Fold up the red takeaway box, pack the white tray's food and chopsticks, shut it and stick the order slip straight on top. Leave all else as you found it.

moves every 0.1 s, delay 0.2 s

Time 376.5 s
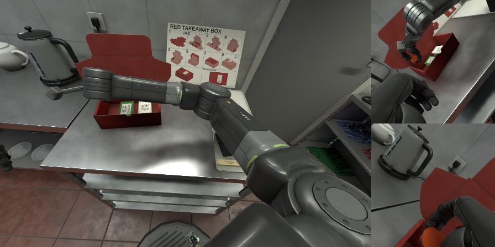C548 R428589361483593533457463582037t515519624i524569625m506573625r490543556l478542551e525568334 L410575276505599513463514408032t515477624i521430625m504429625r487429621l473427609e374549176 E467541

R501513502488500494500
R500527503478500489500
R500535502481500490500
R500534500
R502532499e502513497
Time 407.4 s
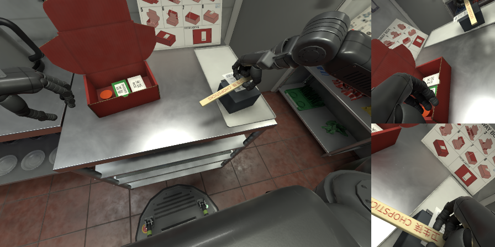C559 R547584341500600500454500589009t518529606i518563607m506544567r490542559l479540554e627550279 L425572301508599511439514422032t515477624i521430625m504429625r487429621l473427609e363545215 E483552

R441494509501494500500
R443495508500494500500
R446497509500495500500
R448499509500495501500e456503532
R451500510501495501500
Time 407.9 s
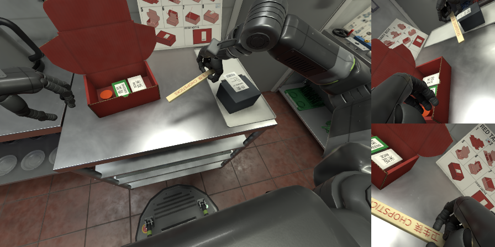C559 R520582345500600500446500584009t518529606i518563607m506544567r490542559l479540554e606558306 L425572301508599511439514422032t515477624i521430625m504429625r487429621l473427609e364545215 E483552

R452501510501496501500
R452502510501496500500i501496499
R452502510500496500500t500502500
R452501510500495500500m500500499r500500499l500501499
R452501511501495501500t500503499i501495498m500500498r500501498
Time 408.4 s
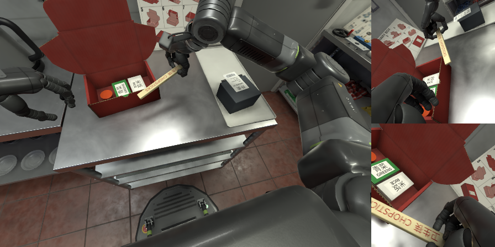C559 R493583351501600500439501579009t518529606i518563608m506544567r490542559l479540554e584559320 L426572301508599511439514422032t515477624i521430625m504429625r487429621l473427609e364545215 E483552

R453501510501495501500m500500497l500501498
R453502511501495501500r500501498e456496507
R452501511501496501500m500500498e455494505
R453501511501496501500
R456501509500496501500
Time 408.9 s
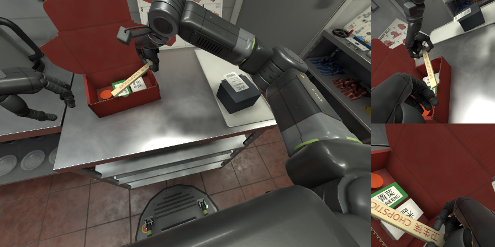C559 R468584357501600500433501574009t518530606i518563608m506544564r490543557l478542552e562559326 L426572301508599511439514422032t515477624i521430625m504429625r487429621l473427609e364545215 E483552

R472501506500497501500
hold
R501498501
Rt499501499i500496498
Rt499500499i500497498m500500502r500499501l500500501
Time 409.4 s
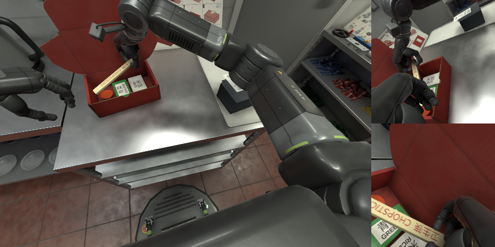C559 R454585360500600499429501571009t518530606i518563608m506544563r490543557l478542552e546557326 L426572301508599511439514422032t515477624i521430625m504429625r487429621l473427609e365545215 E483552

Rm500500503r500499502l501499502
Rm500500503r500499502
R502499499m500500502r500500502
hold
hold
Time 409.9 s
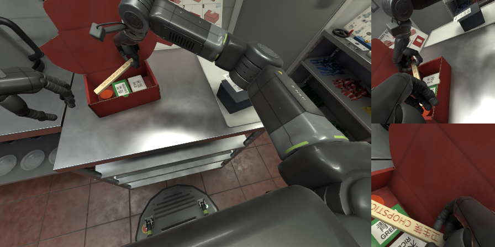C559 R454584360500600500429500571009t517529606i518563607m506544566r490542559l479541553e546557326 L426572301508599511439514422032t515477624i521430625m504429625r487429621l473427609e364545215 E483552

R502499499
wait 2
R501508499500501500500
R501517500500502500500
R501523500500502500500
R501522500500502500500
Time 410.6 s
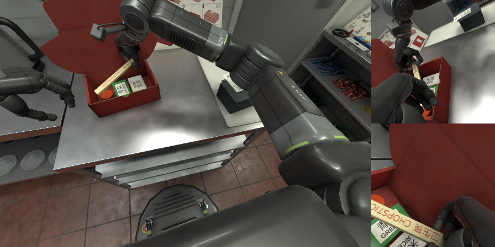C559 R454585360500600500430500571009t517529606i518563607m506544567r490542560l479541554e546558326 L426572301508599511439514422032t515477624i521430625m504429625r487429621l473427609e364545215 E483552

R501521499
R501521499
R501518500
R501515500
R501512499
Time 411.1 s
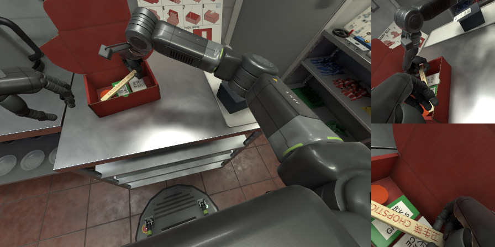C559 R454597360500600500432500573009t517529606i518563607m506544567r490542560l479541554e547564325 L426572301508599511439514422032t515477624i521430625m504429625r487429621l473427609e364545215 E483552

R501512499e501503499
R501511499
R502510500
R501511499
R501510500
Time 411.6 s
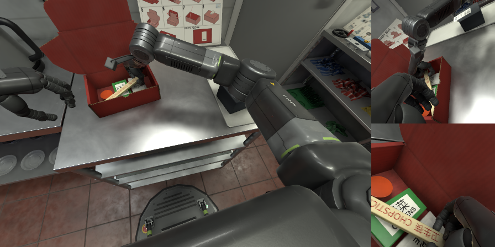C559 R454604361500600500432500573009t517529606i518563607m506544567r490542560l479541554e547567325 L426572301508599511439514422032t515477624i521430625m504429625r487429621l473427609e364545215 E483552

R501506499
hold
hold
hold
Ri500499500
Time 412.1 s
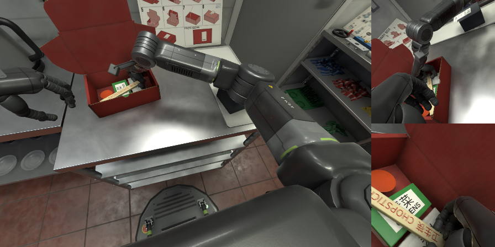C559 R454609360500600499432500573009t517529606i518563607m506544567r490542560l479541554e547570324 L426572301508599511439514422032t515477624i521430625m504429625r487429621l473427609e364545215 E483552

Rt499500500i500499500
Rt500499500i500501500
Rt500498500i500502500
Rt500497501i500503500
Rt500497500i500503500
Rt500496500i499505500m500499503r500500502l500500502
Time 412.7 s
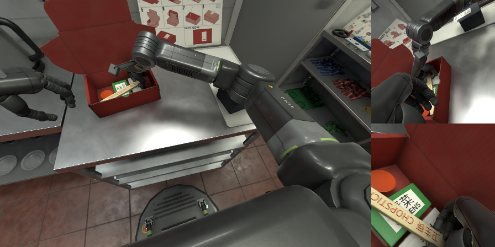C559 R454609361500600500432500573011t517528606i518564608m506544567r490542560l479541554e547570324 L426572301508599511439514422032t515477624i521430625m504429625r487429621l473427609e364545215 E483552

Rm500499505
Ri499503500m500500505
Rm500500504r500500502l500500502
Ri500501500
Rr500500502
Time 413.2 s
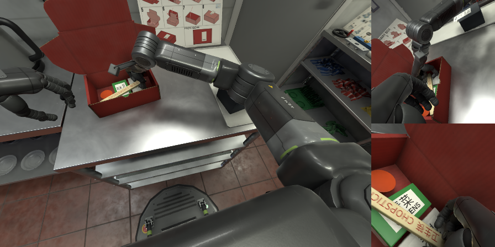C559 R454609361500600500432500573018t517523606i517570608m506543571r490542562l479540556e547570324 L426572301508599511439514422032t515477624i521430625m504429625r487429621l473427609e364545215 E483552

Rm500500501l500500502
Rr500499502
R501493500l500499501
R501482500
R502472498501500501500r500499501l500499501
R504468495502500501500
R507466491504501503500l501500501
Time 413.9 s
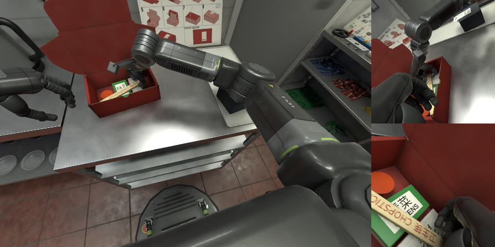C559 R454606361500600500432500573019t517523606i517570608m506543574r490541565l478540559e547568324 L426572301508599511439514422032t515477624i521430625m504429625r487429621l473427609e364545215 E483552

R510466486505500505500
R513465482507500507500
R515465481508500507500e523491502
R512472484506500506500e518491501
R507485492
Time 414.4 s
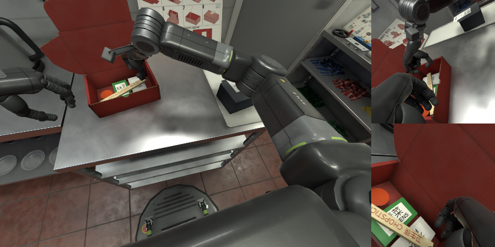C559 R457590356494600507432490573019t517523606i517570608m506543574r490540566l479539560e553564326 L426572301508599511439514422032t515477624i521430625m504429625r487429621l473427609e364545215 E483552

R502495497
hold
R500500499500500500500
R501499500
hold
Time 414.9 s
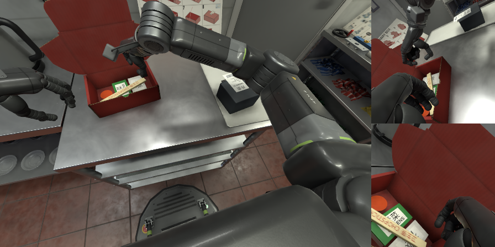C559 R459583352488599512433483572019t517523606i517570608m506543574r490540566l479539560e558562326 L426573301508599511439514422032t515477624i521430625m504429625r487429621l473427609e364545215 E483552

Rt500498504i499504506m500500504r500500501
Rt501489514i500514515m499503521r499499514l500499504
Rt502477517i501527516m498524542r498511539l500500525
Rt498470511i503528508m498555543r496544552l497523545
Rt498477503i505518501m499552527r498560539l491557539
Rt498488499m500536508r499549515l493562515
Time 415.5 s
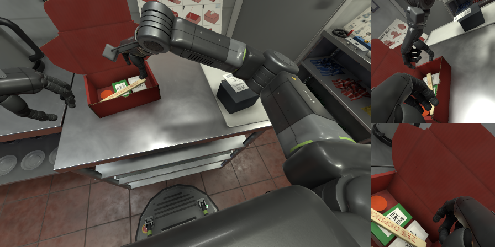C559 R459583352488599513433483572054t518506623i517594625m505556610r489543596l479537577e558562326 L426572301508599511439514422032t515477624i521430625m504429625r487429621l473427609e364545215 E483552

Rt499496499i502502500m500516500r501527500
Rr500512498l500514494
R501499498t499506501i500497501m500498499r500501498l501497502
R500499494501503501500t500512501i500493501m500490500r500492499l500490504
R499500489502506501500t500515501i500488501m500488500r500489500l500491504
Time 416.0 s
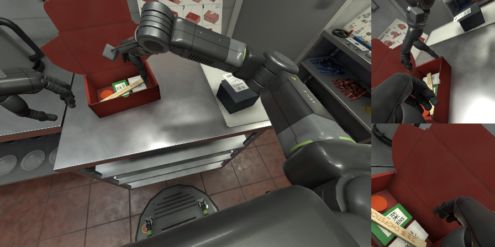C559 R459583352488599513433483572096t515488623i521605624m504605626r488605622l472601604e558562326 L426572301508599511439514422032t515477624i521430625m504429625r487429621l473427609e364545215 E483552

R497500486503507502500t500512500m500488500r500488500l500494503
R497500486503507502500t500511500i500495499m500488500r500488500l500491502
R498500487503507502500t500512500i500494499m500488500r500488500l501487501
R498500487503507502500t500512500i500491499m500488500r500488500l500490500
R497500487502507502500t500510500i500491500m500488500r500488500l500495498
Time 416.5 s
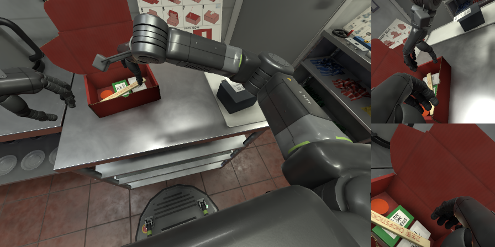C559 R458583347487598518441478578066t515509625i521591626m504587625r488587622l472586610e556563326 L426572301508599511439514422032t515477624i521430625m504429625r487429621l473427609e364545215 E483552

R497500486502507502500t500509500i500489500m500488500r500488500l500494499
R497500486503507501500t500509500i500488500m500495500r500495500l500496500
R498500486503508501500t500503500i500488500m500495500r500495500l500495500
R497500486503507502500t500503500i500494500m500497500r500496500l500495500
R498500487503507502500t500500499i500499500m500499500r500497500l500496500
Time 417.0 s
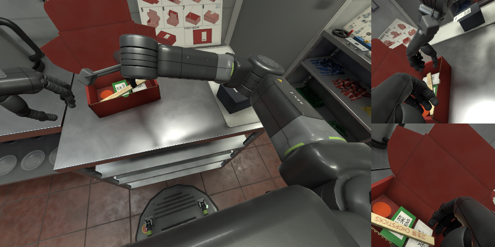C559 R456584341487596524452473583033t515524625i521574626m504571625r488571622l473574609e551564326 L426572301508599511439514422032t515477624i521430625m504429625r487429621l473427609e364545215 E483552

R499503490502505501500t500507498i500497499m500498499
R500506494501503501500t500501500i500497500m500499500e494501500
R500510497t500503500i500497500m500498500
R501511499t501508498i500495499m500497499
R501512499t500499500i501500500m499500500
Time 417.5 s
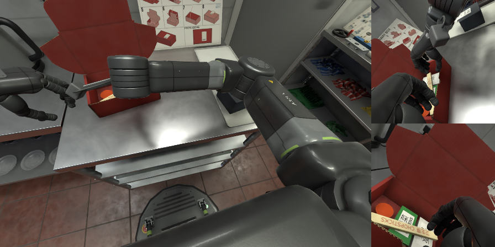C559 R455585337487595528460469586025t515528624i521567625m504568625r488568622l473570609e545565325 L426572301508599511439514422032t515477624i521430625m504429625r487429621l473427609e364545215 E483552

R501512499i500501500m500501500
R501512499
R501512500i500501500
R501512500
R501512500
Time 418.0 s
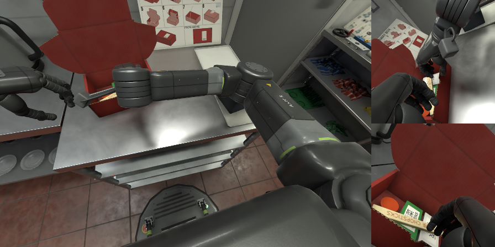C559 R455592336487595528460469586025t515527624i521567625m504567625r488568622l473570609e546568324 L426572301508599511439514422032t515477624i521430625m504429625r487429621l473427609e364545215 E483552

R502512499
R502511499
R501507499
hold
hold
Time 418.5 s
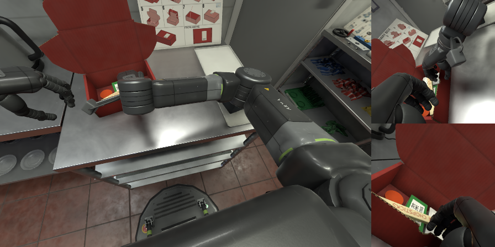C559 R455597336487595528460469586026t515527624i521567625m504567625r488568622l473570609e547572323 L426572301508599511439514422032t515477624i521430625m504429625r487429621l473427609e364545215 E483552

hold
Rt500503500i500496500m500496500r500495500l500495500
hold
Rt500503500i500496500m500496500r500495500l500495500
Rt500503500i500496500m500495500r500495500l500495500
Ri500496500r500495500l500495500
Rt500503500i500495500m500495500r500495500l500495500
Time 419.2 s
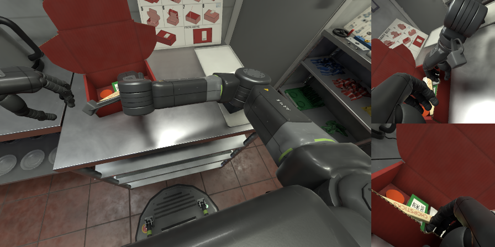C559 R455598336487595528460469586020t515529624i521564625m504564625r488564622l472565609e547573323 L426572301508599511439514422032t515477624i521430625m504429625r487429621l473427609e364545215 E483552

Rt500503500i500495500m500495500r500495500l500495500
Rt500503500i500495500m500495500r500495500l500495500
Rt500503500i500495500m500495500r500494500l500494500
Rt500503500i500495500m500495500l501500500
Rt500504500i500496500m500496500
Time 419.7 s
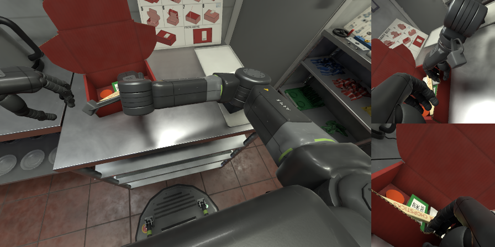C559 R455598336487595528460469586007t515534624i521556625m504556625r488555622l472557610e547573323 L426572301508599511439514422032t515477624i521430625m504429625r487429621l473427609e364545215 E483552

Rt500502501r500499499
Rt501511496i499493497m500497498r500497498l500498499
Rt502524489i498487493m501493496r501495498l500498499
Rt504533482i498482490m501491494r501494498
Rl500499500
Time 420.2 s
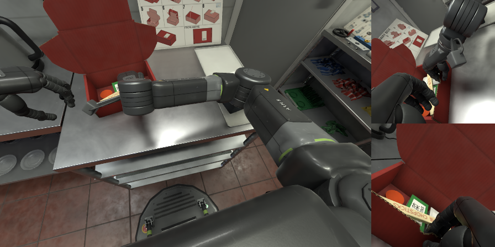C559 R455598336487595528460469586000t515537624i521551625m504552625r487552622l473556609e547573323 L426572301508599511439514422032t515477624i521430625m504429625r487429621l473427609e364545215 E483552

Ri499482492m500490495r501494497
Rt504531484
Ri498481491l500498499
hold
hold
hold
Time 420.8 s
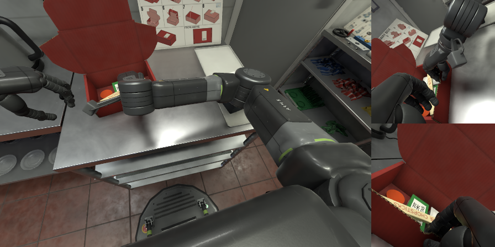C559 R455598336487595528459469586000t516539623i522551625m504551625r487552622l473555609e547573323 L426572301508599511439514422032t515477624i521430625m504429625r487429621l473427609e364545215 E483552

hold
hold
R506498498500502500500
R515498495500504500500e507498500
R522498492500505500500e511499500
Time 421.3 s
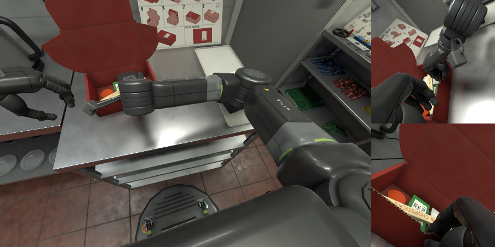C559 R455598336487595528459469586000t515539623i520551625m503551625r487551621l472555608e547573323 L426572301508599511439514422032t515477624i521430625m504429625r487429621l473427609e364545215 E483552

R525498491501505500500e512500500
R524499491500505500500 L495501511501500500500
R523499492500505500500 L483504533502501498500
R523499492500505500500t503531484r501496499 L474507551503502497500
R524499492500505500500 L471509557504502497500
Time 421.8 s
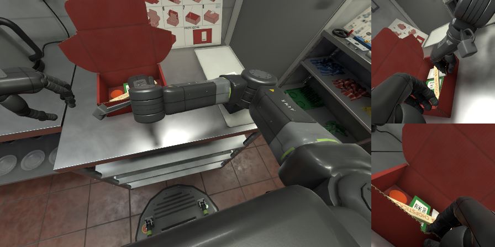C559 R464598333489595529466469589000t516539623i520551625m503550625r487551621l473554608e552573324 L425572302508599512439514422032t515477624i521430625m504429625r487429621l473427609e364545216 E483552

R520498493500504500500 L471508557505502497500
L471507556504502497500e507506536
L472507556504502497500e510505540
L476505555
L483503553503500499500
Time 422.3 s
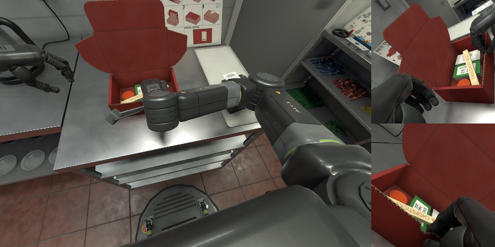C559 R473598330491595529472469591000t515539623i520551625m503550625r488550622l473554608e557575323 L411577330515597516437522425032t515477624i521430625m504429625r487429621l473427609e366549232 E483552

L489500551502500500500
L494499539
L498497520
hold
hold
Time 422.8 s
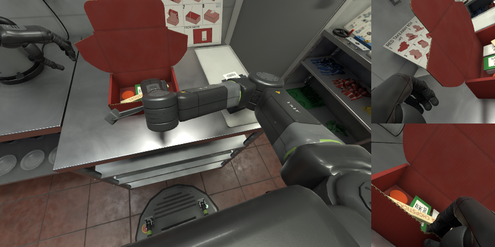C559 R473598330491595529472469591000t515539623i520551625m503550625r488550622l473554608e557575322 L403579355518597519437526427032t515477624i521430625m504429625r487429621l473427609e375551254 E483552

hold
hold
hold
L503499500
L503498500
hold
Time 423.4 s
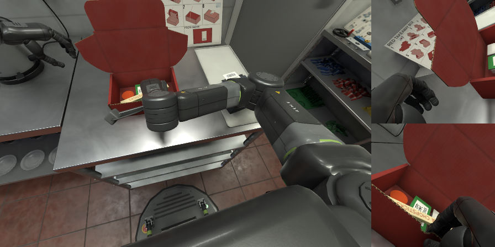C559 R473598330491595529471469591000t515539623i520551625m503550625r488550622l473554608e557575323 L402578356517597519437526427032t515477624i521430625m504429625r487429621l473427609e376551255 E483552

hold
hold
Re500495501
Re501485504
Re501475507
Re500470508
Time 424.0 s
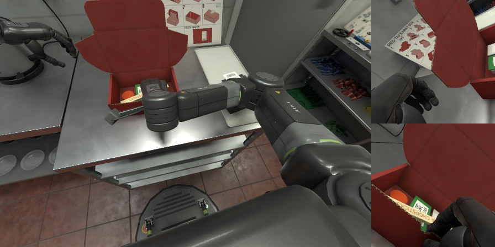C559 R473598330491595529471469591000t515539623i520551625m503550625r488550622l473554608e557574323 L403578357517597520437526427032t515477624i521430625m504429625r487429621l473427609e376551256 E483552

Re499468507
Re499475504
hold
Rt502530484r500496498
hold
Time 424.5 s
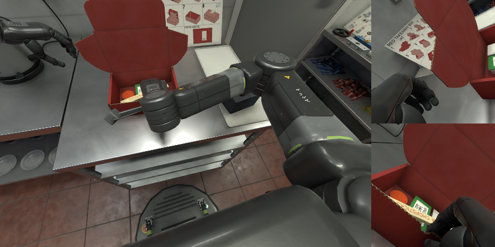C559 R473598330491595529472469591000t515539623i520551625m503550625r488550622l473554608e557561326 L403578357517597520437526427032t515477624i521430625m504429625r487429621l473427609e376551255 E483552

hold
R502500499 L509498502500502500500
R502503499 L517498505500503500500
R502505499 L522498507500504500500
R502507500 L522499507500504500500e508497512
R501509500 L521499507500504500500
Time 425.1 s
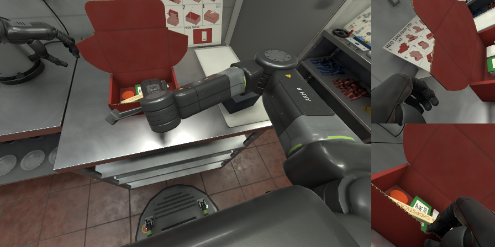C559 R473599330491595529472469591000t515539623i520551625m503550625r487550622l473554608e557561326 L406578358518597519435526428032t515477624i521430625m504429625r487429621l473427609e377551257 E483552

R501511500 L520499505500504500500
R502513500 L514499495
R502515500t505531484m501491495r501495498 L506500483501501500500
L502500476502501498500
L504501475503502497500
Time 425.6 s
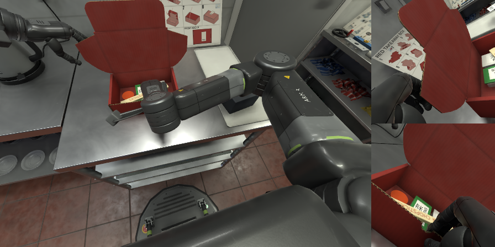C559 R473599330490595530472468590000t515540622i520552625m503551625r487551622l473554608e557562326 L415579360519597518431526433032t515477624i521430625m504429625r487429621l473427609e379551262 E483552

L507503476503503496500
L510505478503503496500
L513505480504503495500
L517505482504504495500i501501500e493508484
L521504487505504495500e496508490
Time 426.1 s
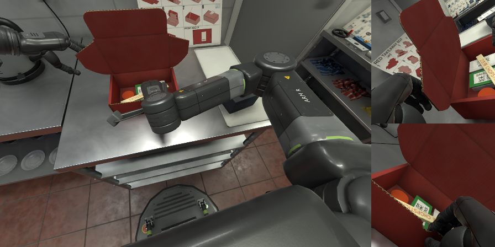C559 R473600331490595530471468590000t515541622i520553626m502552625r487551622l472555608e557562327 L417580349524595522430532436033t515477624i520429625m504429625r487429621l473427609e373554251 E483552

L523501493505504495500i501502501e498507494
L525499499504499495500e499504497
L525497503503494496500
L524496505502487497500i501499500
L522496506501481499500
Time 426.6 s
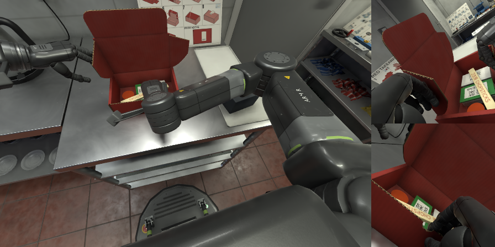C559 R473600331490595530471468590000t515542622i520553626m502552625r487551622l472555608e557562327 L426581343532591527430542442031t514477624i521431626m504429625r487429621l473427609e371558245 E483552

L521495508501479499500i500499500
L520495509502481500500
L518496511502483500500m500497501
L518496514501482500500
L516497519501479500500
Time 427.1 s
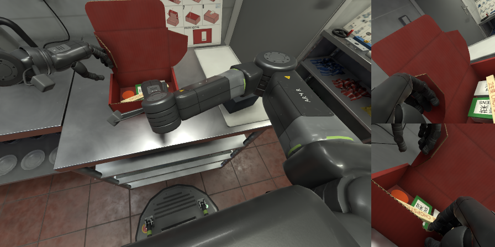C559 R473600331490595530471468590000t515542622i520553626m502552625r487551622l472555608e558562327 L436580347526589539452546425031t514477624i521430626m504432624r487429621l473427609e370550246 E483552

L514498524502477500500m500496501
L511499526502477500500e519513532
L508500527502479500500m501496501e521510532
L505502527502481500500e522509530
L503503521501486500500m500496501e517507522
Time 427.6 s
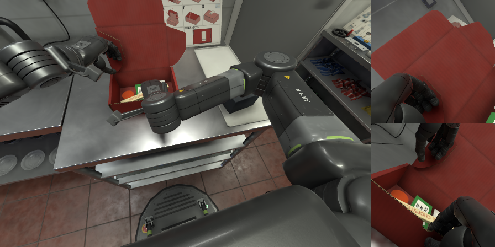C559 R473600331490595530471468590000t515542622i520553626m502552625r487551622l472555608e557562327 L443579355511588547480548415031t515477624i521430626m504431625r487429621l473427609e376555257 E483552

L502501511501493500500
Lm500496501
L499500502m500496501
hold
Rt503520491i500484493m502493496r501496498 L498499500499503501500t501497500i500502499m499501500r500503500l500503500
